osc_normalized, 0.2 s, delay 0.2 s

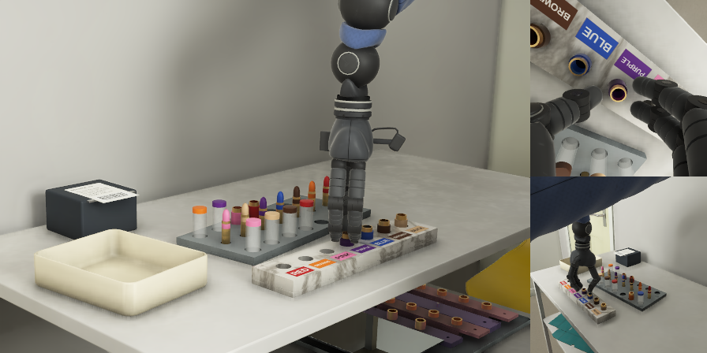R 614 3 59, -2 7 -100, -34 94 8, 32, tips 0 -30 176, 15 25 178, -15 25 178. Camera 67 1276 472, 47 -85 -24, -87 -49 2

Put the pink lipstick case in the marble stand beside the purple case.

[0.131, -0.021, 0.050, 0.001, 0.000, -0.213, 0.62, 0.000, 0.007, 0.001, 0.000, -0.012, 0.001, 0.000, -0.015, -0.002]
